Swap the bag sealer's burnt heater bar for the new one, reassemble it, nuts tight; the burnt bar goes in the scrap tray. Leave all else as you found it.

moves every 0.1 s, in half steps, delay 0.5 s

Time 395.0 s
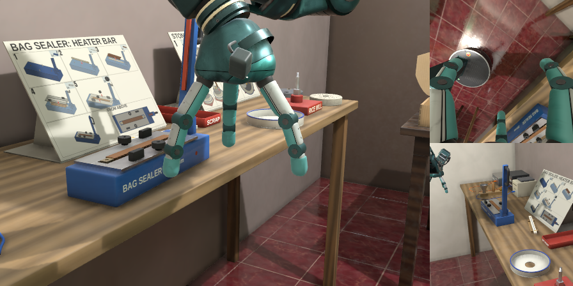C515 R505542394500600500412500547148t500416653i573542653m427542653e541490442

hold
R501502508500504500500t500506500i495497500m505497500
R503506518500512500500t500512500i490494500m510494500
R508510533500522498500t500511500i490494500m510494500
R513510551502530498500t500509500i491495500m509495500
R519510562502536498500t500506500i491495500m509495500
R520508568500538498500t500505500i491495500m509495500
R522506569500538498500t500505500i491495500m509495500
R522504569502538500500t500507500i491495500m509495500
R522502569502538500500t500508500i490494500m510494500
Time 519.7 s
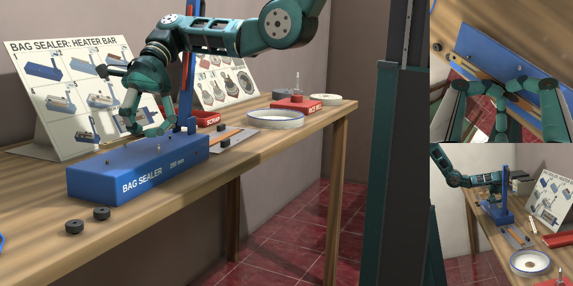C515 R462559485486595473545530584011t500494629i515509636m485509635e533505479

R558494517504536497500
R560494518504536497500
R562494520502536500500
R564494522502536500500
R564496522502536500500
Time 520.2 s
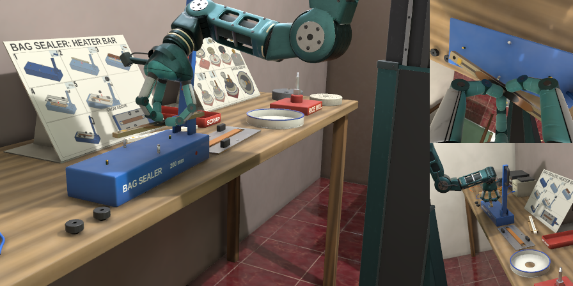C515 R474554486483597482567524571011t500494629i515509636m485509635e546510472

R564498522502534502500
R565498524502534502500
R565498524502534502500
R567498523500536502500
R567498523501536504500
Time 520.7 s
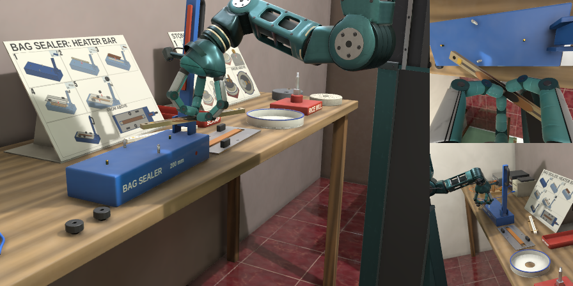C515 R490552492479597490586523545011t500494629i515509636m485509635e562512461

R566500521501534504500
R560502518503530504500
R551504516503526504500
R530502509502516502500
hold
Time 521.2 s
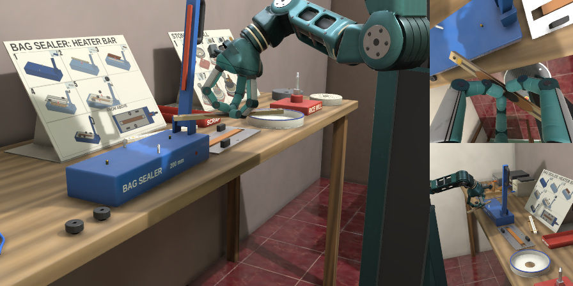C515 R505552497475597497595525519011t500494629i515509636m485509635e571511447

hold
hold
hold
B500500499
B501500497
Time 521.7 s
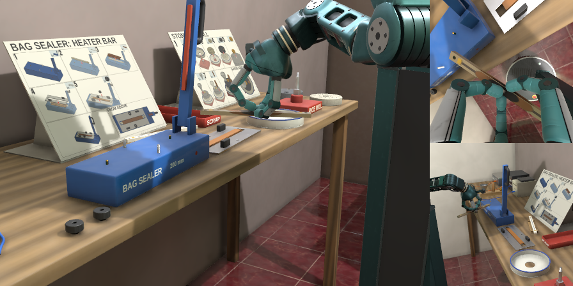C515 R519552502471596505596529495011t500494629i515509636m485509635e570508435

B501500494
R500500500 B501500491
B502500489
B503500487
B503500485
B502500484
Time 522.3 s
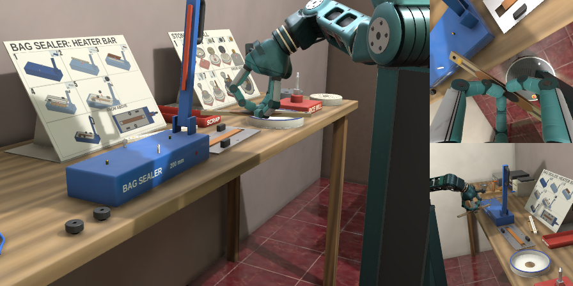C515 R519552502472596505596528495011t500494629i515509636m485509635e570508435

B503500483
B503500483
B503500482
B503500483
B503500484
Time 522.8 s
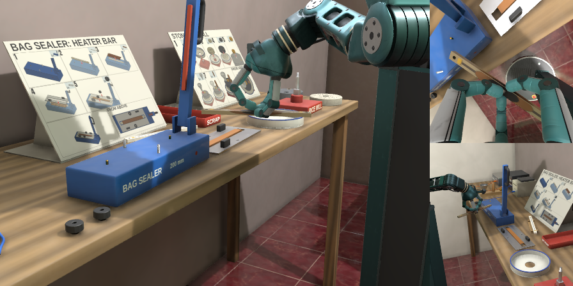C515 R520552504472596507595528491011t500494629i515509636m485509635e567508435

B503500486
B502500487
B502500489
B501500491
B501500493
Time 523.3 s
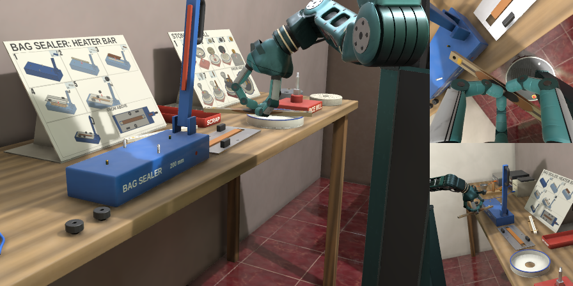C515 R521552507473596508595528485011t500494629i515509636m485509635e564508435

hold
B501500498
B500500498
B501500496
B501500493
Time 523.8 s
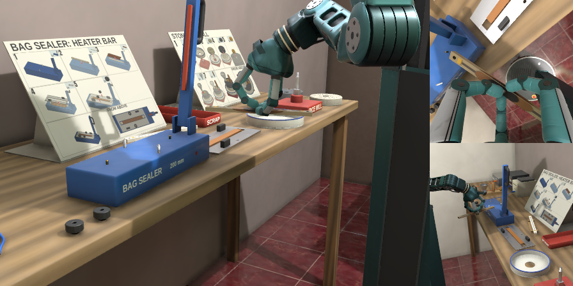C515 R521552509473596509594528481011t500494629i515509636m485509635e561508435

B502500490
B502500488
B503500486
B503500485
B503500484
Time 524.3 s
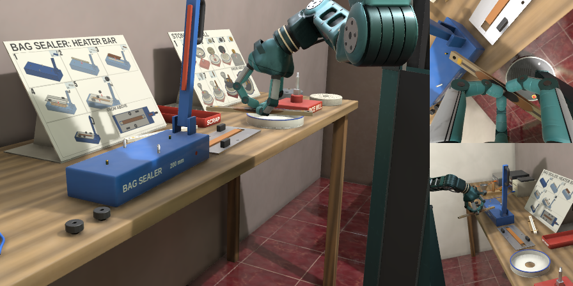C515 R522552510473596510594528479011t500494629i515509636m485509635e561508435

B503500483
B503500483
B503500483
B502500483
B502500484
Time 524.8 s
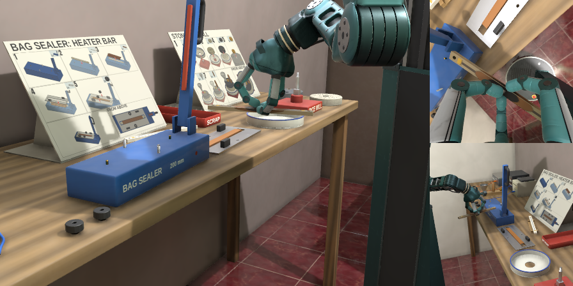C515 R522552512474596511593528476011t500494629i515509636m485509635e558508436

B502500486
B503500488
B502500490
B501500492
B501500495
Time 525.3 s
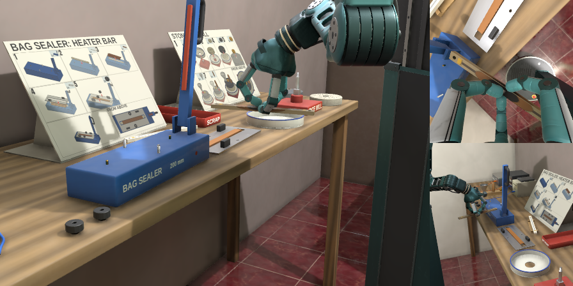C515 R524552515474596513591528469011t500494629i515509636m485509635e555508437

hold
B500500499
B500500497
B501500494
B502500492
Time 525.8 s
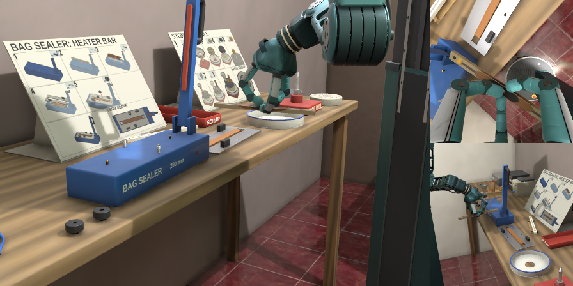C515 R525552517475596514590528466011t500494629i515509636m485509635e552508437

B502500489
B502500487
B503500485
B503500484
B503500483
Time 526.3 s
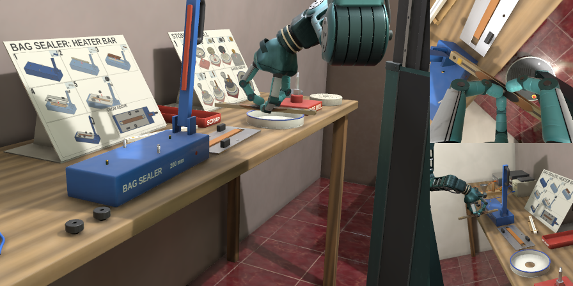C515 R525552518475596514589528464011t500494629i515509636m485509635e552508438

B503500483
B503500483
B503500483
B503500484
B503500485
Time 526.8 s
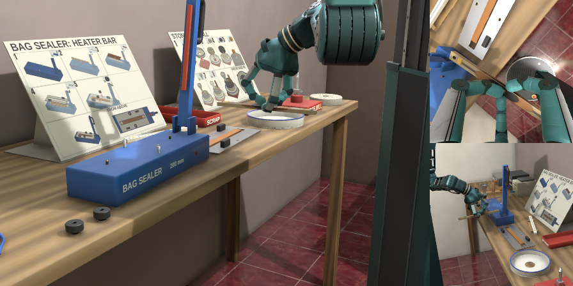C515 R526552520476596515587528460011t500494629i515509636m485509635e549508439

B502500487
B502500489
B501500491
B501500494
B501500497
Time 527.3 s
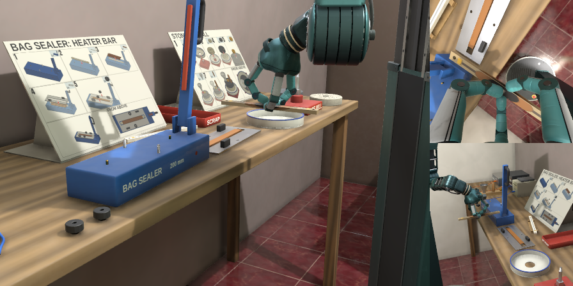C515 R528552522477596517585528455011t500494629i515509636m485509635e546508440

B501500498
B500500498
B500500496
B501500493
B502500490
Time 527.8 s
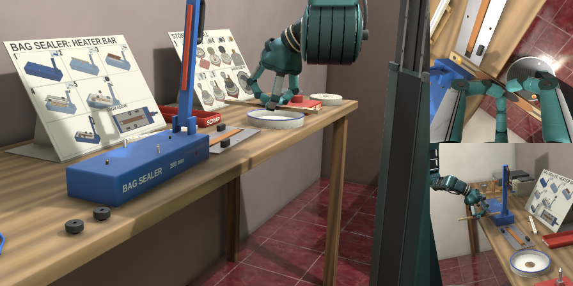C515 R529552524477596518583528452011t500494629i515509636m485509635e544508441

B502500488
B502500486
B503500485
B503500484
B503500483
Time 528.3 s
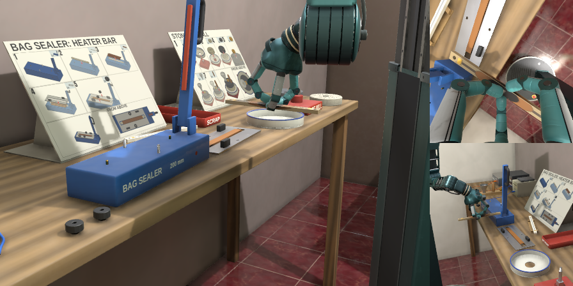C515 R530552524478596518582528451011t500494629i515509636m485509635e543508441

B503500482
B503500483
B503500484
B503500485
B503500486
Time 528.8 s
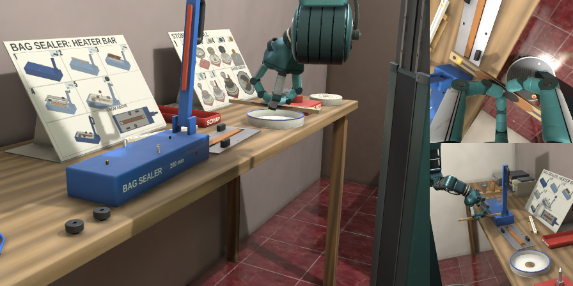C515 R531552526479596519580528447011t500494629i515509636m485509635e540508443

B502500488
B502500490
B501500492
B501500495
hold
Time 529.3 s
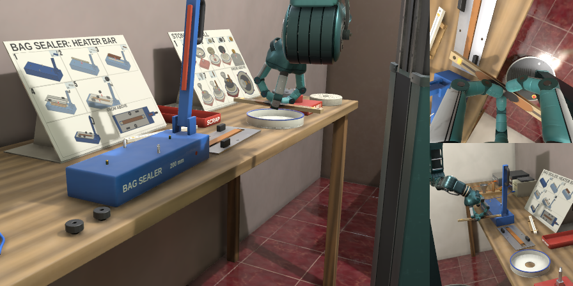C515 R534552528480596520576528442011t500494629i515509636m485509635e537508445

B500500498
B500500497
B501500494
B502500492
B502500489
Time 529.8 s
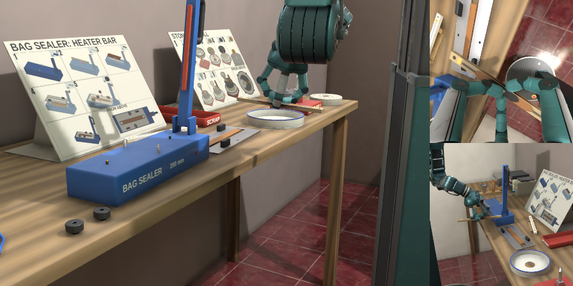C515 R535552530481596521574528439011t500494629i515509636m485509635e536508446

B502500487
B503500485
B503500484
B503500483
B503500483
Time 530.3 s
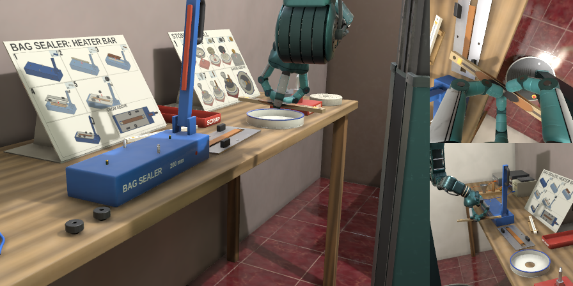C515 R536552530481596521573528438011t500494629i515509636m485509635e535508446

B503500483
B503500483
B503500484
B503500485
B502500487
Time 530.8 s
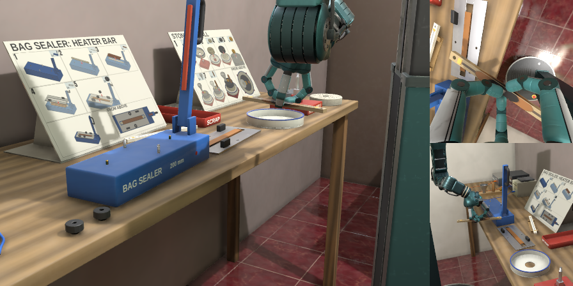C515 R538552532482596522570528434011t500494629i515509636m485509635e533508448

B502500489
B501500491
B501500494
B501500497
hold
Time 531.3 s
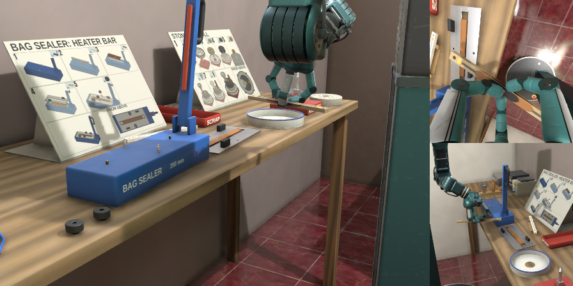C515 R540552534483596523566528430011t500494629i515509636m485509635e530508450

B500500498
B500500495
B501500492
B502500490
B502500488
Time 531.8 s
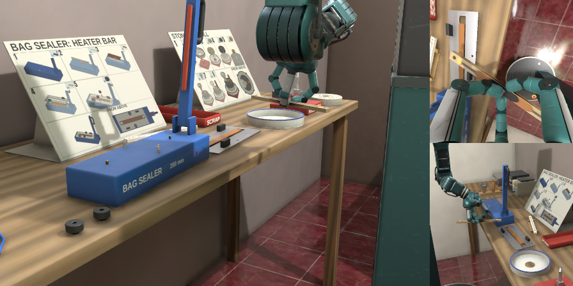C515 R541552535484596524564528428011t500494629i515509636m485509635e529508452

B503500486
B503500484
B503500483
B503500483
B503500483
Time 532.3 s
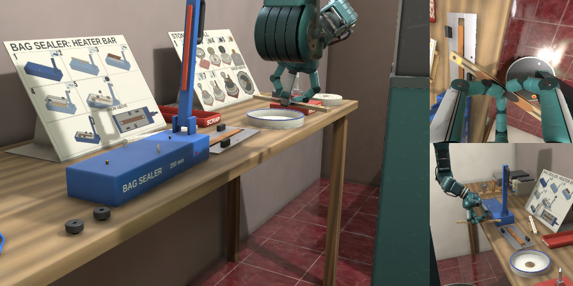C515 R542552535485596524562528427011t500494629i515509636m485509635e528508452

B503500483
B503500484
B503500485
B502500486
B502500488
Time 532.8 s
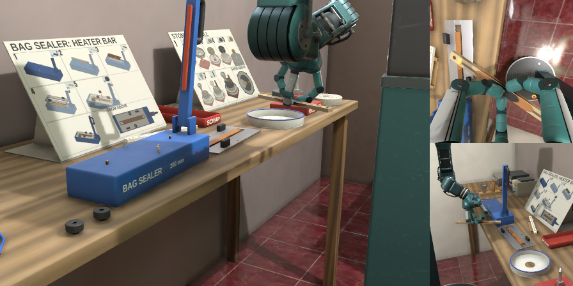C515 R545552537486596525558528423011t500494629i515509636m485509635e526508455

B502500490
B501500493
B501500495
hold
B500500498
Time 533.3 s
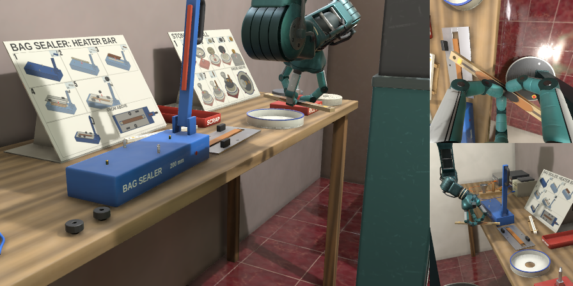C515 R547552538488596526553528420011t500494629i515509636m485509635e524508457

B500500497
B501500494
B502500492
B502500489
B502500487
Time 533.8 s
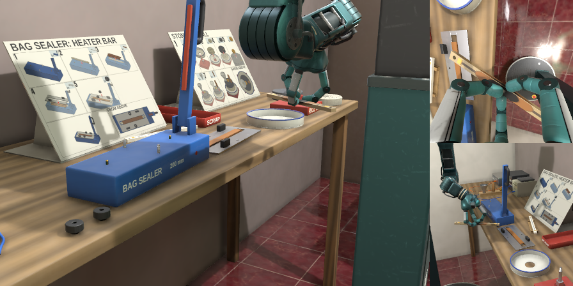C515 R549552539488596526551528419011t500494629i515509636m485509635e523508459

B503500485
B503500484
B503500483
B503500483
B503500483
